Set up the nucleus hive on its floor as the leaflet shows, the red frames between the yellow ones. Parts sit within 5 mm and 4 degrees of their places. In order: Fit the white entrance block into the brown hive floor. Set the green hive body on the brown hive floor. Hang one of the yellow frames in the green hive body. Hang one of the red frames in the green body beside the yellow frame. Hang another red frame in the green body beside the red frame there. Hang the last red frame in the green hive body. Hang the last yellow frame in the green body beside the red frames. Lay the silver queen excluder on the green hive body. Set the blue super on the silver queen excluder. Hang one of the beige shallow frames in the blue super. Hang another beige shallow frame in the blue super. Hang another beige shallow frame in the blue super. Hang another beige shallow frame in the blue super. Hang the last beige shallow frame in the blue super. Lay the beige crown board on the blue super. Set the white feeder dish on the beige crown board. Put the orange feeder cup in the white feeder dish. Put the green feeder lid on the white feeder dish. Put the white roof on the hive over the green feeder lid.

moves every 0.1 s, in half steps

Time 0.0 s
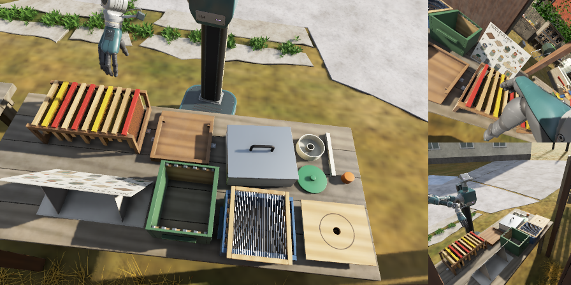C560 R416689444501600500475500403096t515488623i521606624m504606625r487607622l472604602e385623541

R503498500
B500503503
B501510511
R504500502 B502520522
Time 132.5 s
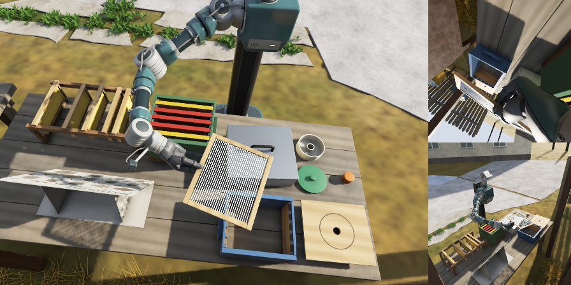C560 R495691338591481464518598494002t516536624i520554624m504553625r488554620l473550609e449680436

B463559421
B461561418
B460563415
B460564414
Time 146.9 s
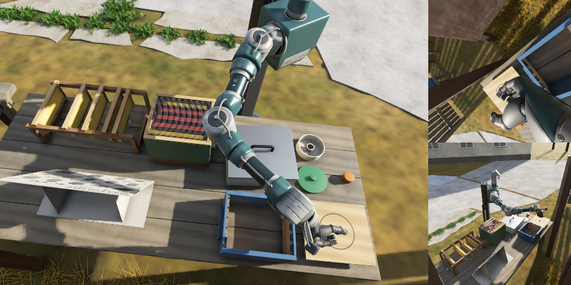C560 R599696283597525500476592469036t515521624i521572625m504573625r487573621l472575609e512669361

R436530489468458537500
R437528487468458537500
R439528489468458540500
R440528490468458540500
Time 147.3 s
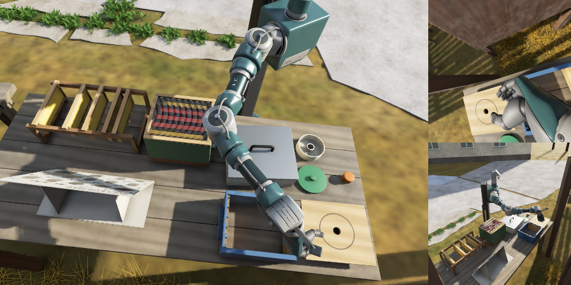C560 R587702281586548516468577445036t515521624i521572625m504573625r487573621l472575609e512667361

R440528490468458537500e496490501
R440530490468458537500e490492506
R438532492467458538500e485498507
R437532493467458538500e482502507
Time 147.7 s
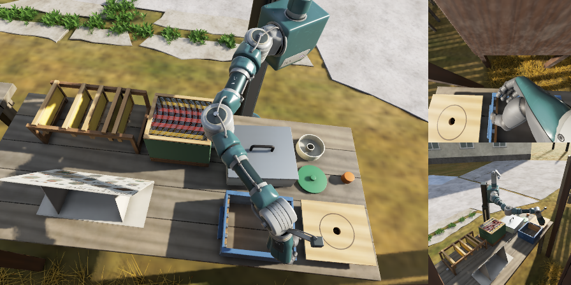C560 R571710278560576525472549418036t515521624i521572625m504573625r487573621l472575609e510665362

R434534493468458537500e478502511
R433536491468458537500
R434542493470460536500
R449548495478472526500
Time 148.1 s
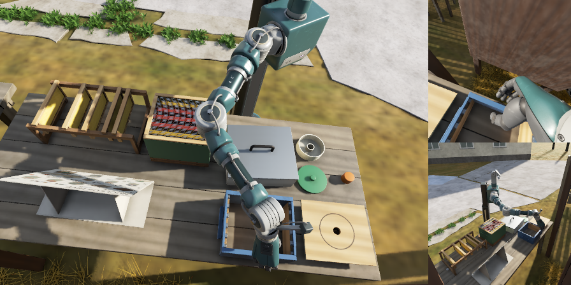C560 R556719275531593519489524404036t515521624i521572625m504573625r487573621l472575609e505666364

R469548500487484516500
R487532500495492507500
R497510503
hold
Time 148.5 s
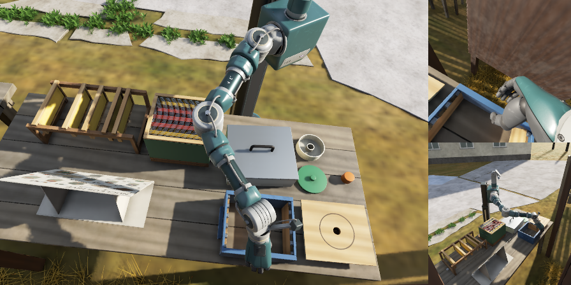C560 R552726275523596516495518402036t515521624i521572625m504573625r487573621l472575609e503668365

hold
hold
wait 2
R501498502
hold
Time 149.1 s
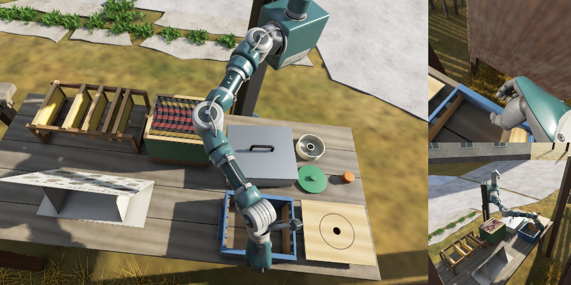C560 R552726275523596516495518402036t515521624i521572625m504573625r487573621l472575609e503668365

R500498503
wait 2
R498520501497500500500
R496542501
R496566501498502501500
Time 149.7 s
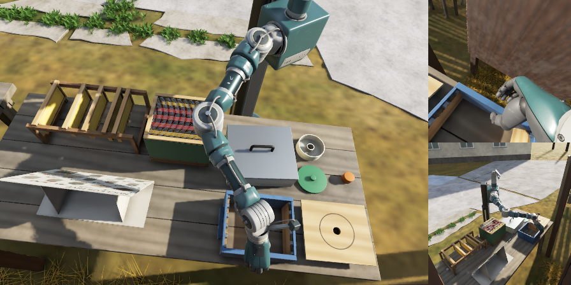C560 R551730274523596515495517402036t515521624i521572625m504573625r487573621l472575609e503670366

R498574501
R501578504
R501570504
R501554504e519520495
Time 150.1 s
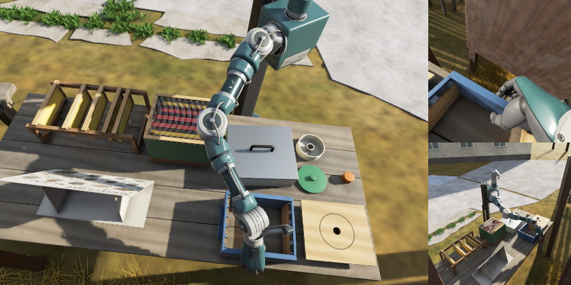C560 R551744274523596515494517402036t515521624i521572625m504573625r487573621l472575609e507676365

R501538504
R500518503
hold
hold
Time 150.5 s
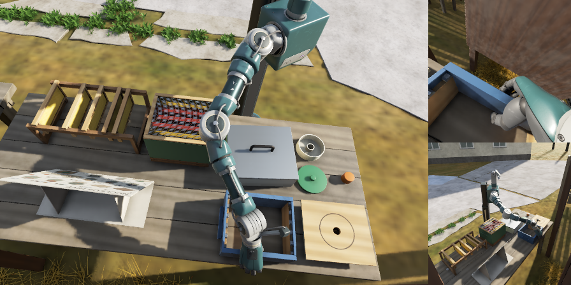C560 R551751274523596515494517402036t515521624i521572625m504573625r487573621l472575609e508677365

hold
Rt500505500i500496500m500495500r500495500l500495500
hold
Ri500496500m500495500l500495500
Rt500504500i500496500m500495500r500496500l500495500
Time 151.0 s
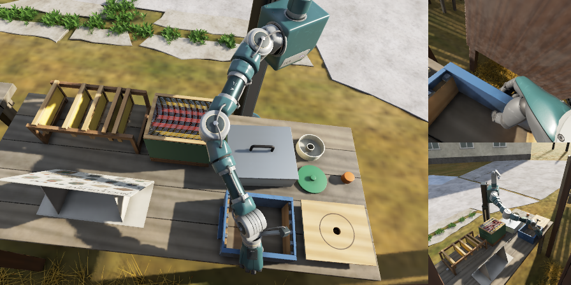C560 R551751274523596515494517402027t515526624i521568625m504568625r487568621l472570609e508677365

Ri500496500m500495500r500496500l500495500
Rt500503500i500496500m500495500r500496500l500495500
Rt500503500i500496500m500495500r500496500l500495500
Rt500504500i500496500m500495500r500496500l500495500
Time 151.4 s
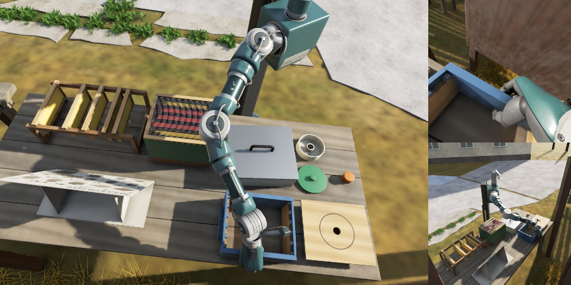C560 R551751274523596515494517402019t515529624i521564625m504562625r487564621l472564609e508677365

Rt500499500i500496500m500495500r500496500l500495500
Ri500496500m500499500r500495500l500495500
Ri500496500r500495500l500495500
Ri500495500r500495500l500495500
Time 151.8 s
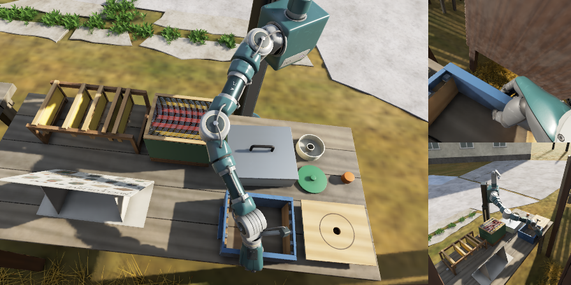C560 R551751274523596515494516402016t515528624i521559626m504560626r487558622l472557609e508677365

Rt500505499i500498499m500497499r501499500l500498500
Rt501516496i500494497m500495498r501498499
Rt502525491i499490495m500493497r501496499
Rt503526491i499488495m500493497r500496498
Ri499487496m500492497l501499500
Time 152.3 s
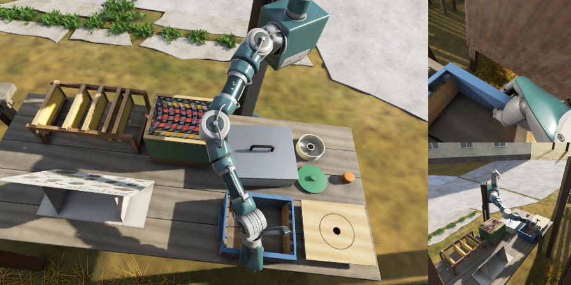C560 R551751274523596515494516402011t515532624i520558625m504558625r487558622l472556609e508677365

R501498502500500500500r501495498
Rr501496499
Ri500488495l500499500
R501498504
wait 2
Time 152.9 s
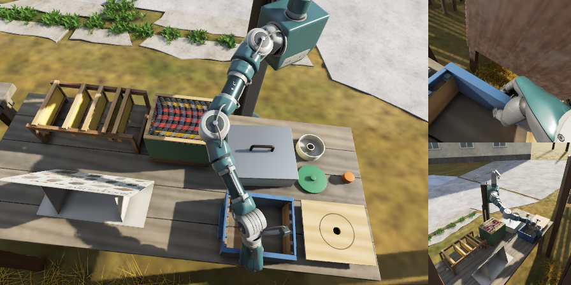C560 R551751274523596514494516401011t515532624i521558625m504558625r488557622l472555610e508677365

R501486502507498499500
R501472502514498498500
R503452500512498498500
R501434502507500499500t502523491i499486495m501491496r500494498
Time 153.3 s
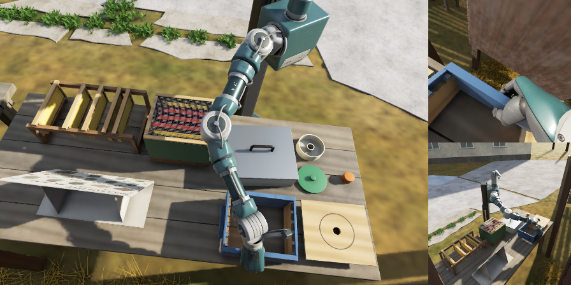C560 R551746274523595520496521402011t516533624i521559625m504559626r488558622l472555610e509676364

R498410504507500499500
R501398504
R500388503
R500386503e501460494
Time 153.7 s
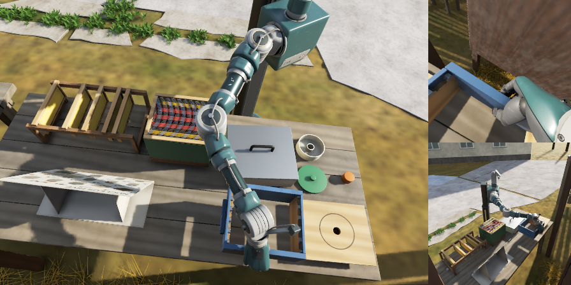C560 R551727274523595521496522403011t516533624i521559626m504559626r487558622l472555610e506670364

R501384504e502456496
R501386504
R501386504
R501390504
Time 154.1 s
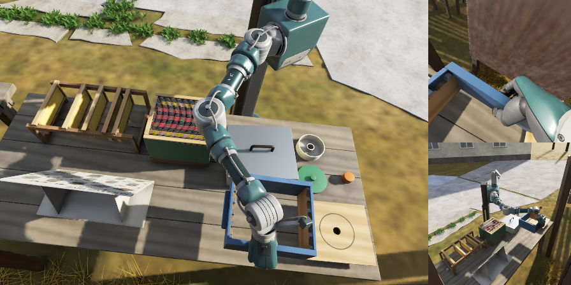C560 R551704274524595521496522403011t516533624i521559626m504559626r487558622l472555610e504661364

R501400504
R501414504
R501434504
R501452504i499485494r501493497
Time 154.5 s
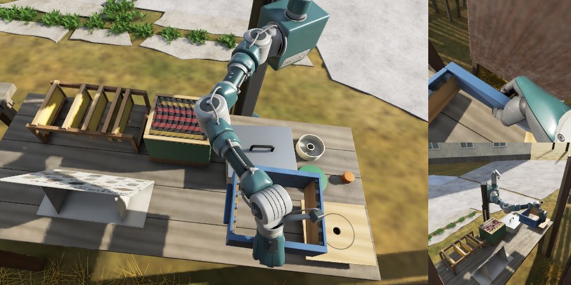C560 R551689274523595521496523403011t516533624i521559626m504559626r487558622l472555610e506656363

R500472503
hold
hold
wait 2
R501494507507500499500t501522491
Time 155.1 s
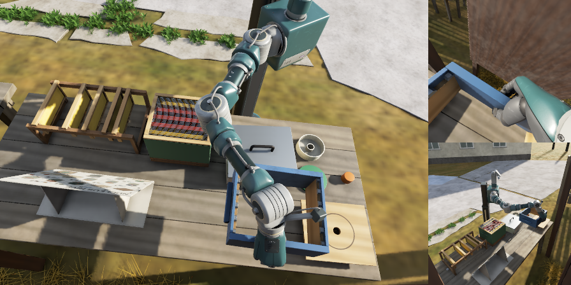C560 R551687274523595521497523403011t515533624i520559625m504559626r487558622l472555610e507655363

R501496507
R501496507
hold
hold
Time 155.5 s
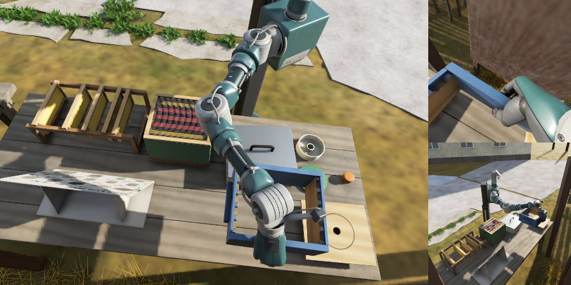C560 R551688275524595522497524403012t515532623i520559625m504559626r487558622l472555610e507655363

hold
B497499498
B489498492
B475497483
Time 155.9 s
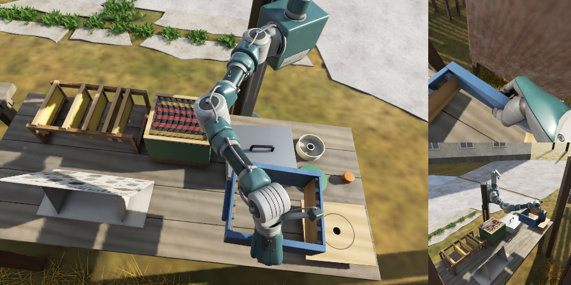C560 R548688276524595522495524403011t515533623i520559625m504559626r487557622l472555610e505655364

B461496474
Rt500521492m500490495 B449495466
B441494460
B435494456
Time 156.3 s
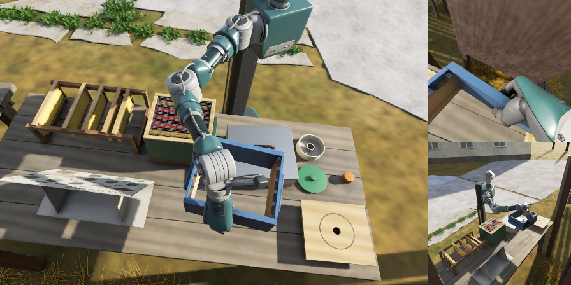C560 R515687298526595519486524404011t515532623i520559625m503559625r487557622l473555610e484655386

B433494455
B433494455
B436495457
B441495460
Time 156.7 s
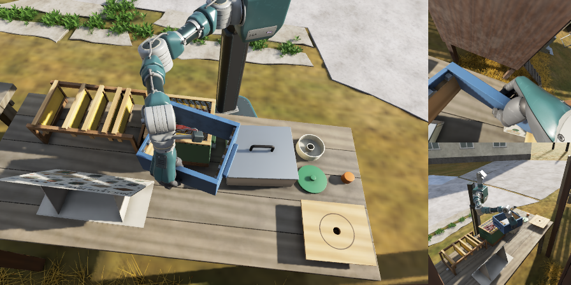C560 R478688329528595516474524406011t515532623i520559625m503559625r487557622l473555610e459655420

B449495465
B460496472
R503496500506500501500 B472497481
B486498491
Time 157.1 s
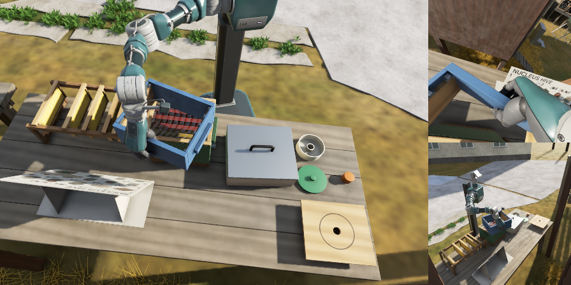C560 R459688349529595514467524409012t514532623i520559625m503559625r487557622l472555610e445655444

hold
hold
hold
hold
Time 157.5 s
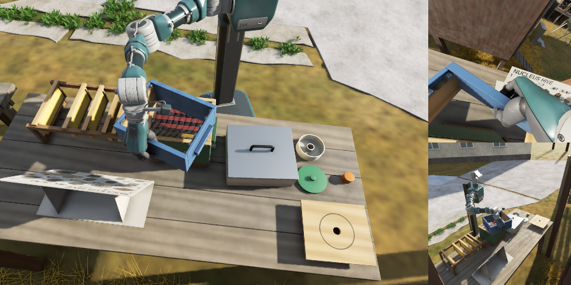C560 R460688347529595515467524409011t515532623i520559625m503559625r487557622l472555610e445655445

hold
hold
hold
hold
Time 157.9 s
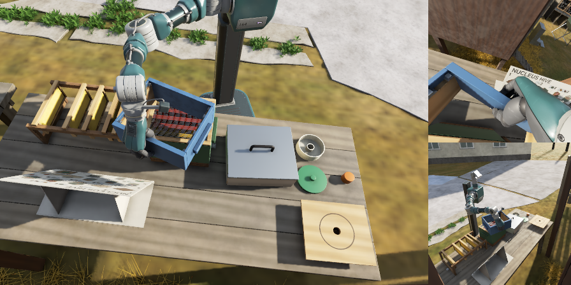C560 R459688348529595514467524409011t515532623i520559625m503559625r487557622l472555610e444655445

hold
hold
R511494517504494499500
R523496530504488499500
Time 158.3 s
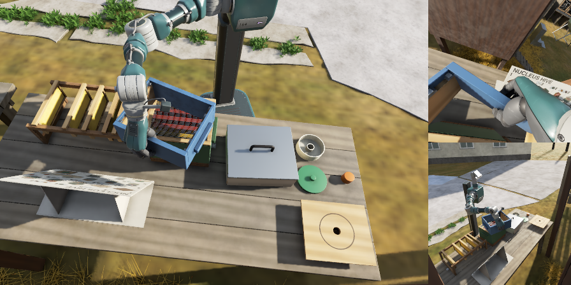C560 R460688350528595515469524408011t515532623i520559625m503559625r487557622l472555610e444655446

R536500546503482497500
R545502557505478496500
R552502566506472498500
R558502569506470498500
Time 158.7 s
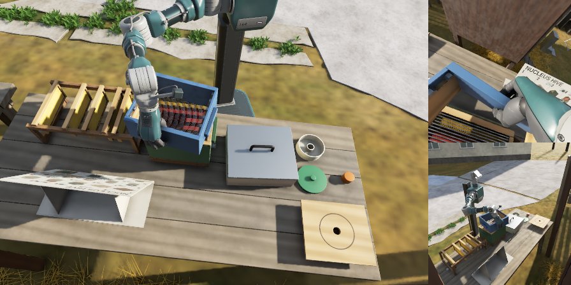C560 R469689361525595519485524404011t515532623i520559625m503559625r487557622l473555610e437657453

R553508563506472498500
R541514552506478498500
R525522534506486498500
R514524517
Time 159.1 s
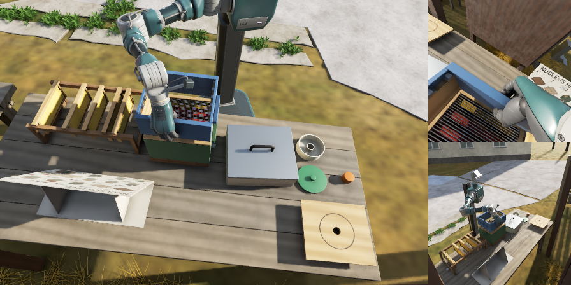C560 R476693370523595523499524403012t515532623i520559625m503559625r487557622l473555610e433659458

R505514506504498499500
hold
hold
hold
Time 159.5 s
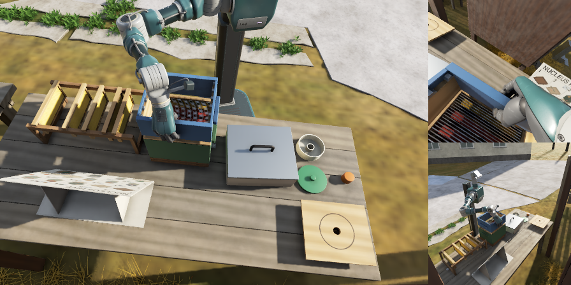C560 R477695371523595523499524403012t515532623i520559625m503559625r487557622l472555610e433660459

R503494503506500501500
hold
Rt500521493m502490495r501493497
R500494503
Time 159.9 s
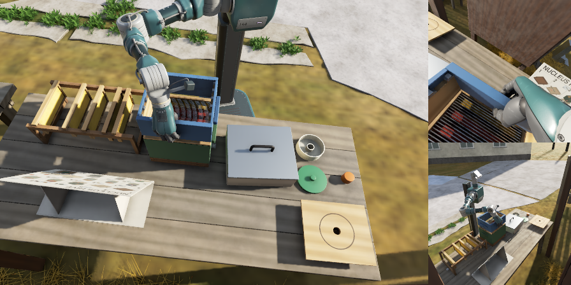C560 R477695371523595523499524403012t515532623i520559625m503559625r487557622l472555610e433660458

hold
hold
R500494500
hold
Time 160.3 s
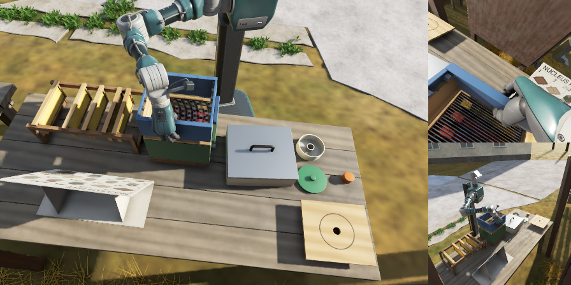C560 R476695370523594523499524403012t514532624i520559625m505559625r487557622l472555610e433660458

R501494502
hold
hold
R501508504501500502500
R502520506498502504500
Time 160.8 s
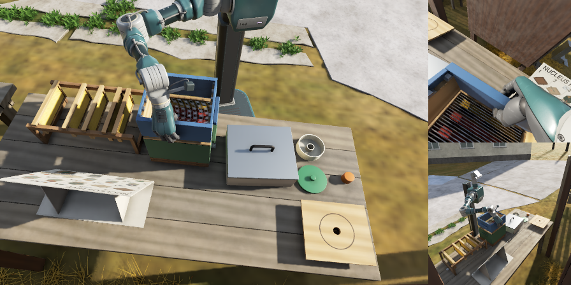C560 R476696370523595522499523403011t514532624i520559625m505558625r487557622l473555610e433660459

R502524506497502503500
R502518506496500501500
hold
R501500504
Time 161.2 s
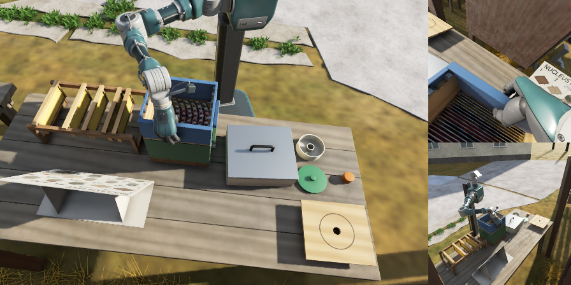C560 R476700371522596518498519402011t514532624i520558625m505558625r487556621l473555610e431661461

Rt501522492i501487495m500492496
hold
hold
R503500503497500500500t500511497i499494498m500496499r501497499
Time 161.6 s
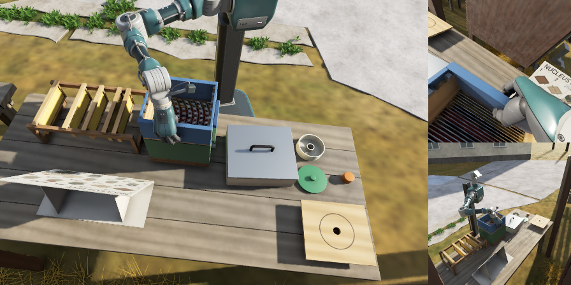C560 R476700371522596518498519402011t515531624i522558625m505558625r487556621l473555610e431661461

Rt499500500i499500500m500499500r500500501
R501500502t500499500i499501500m500501500r500501500l500501500
Rt500499500i499502500m500502500r500502500l500502500
Rt500499500i499502500m500503500r500503499l500503500
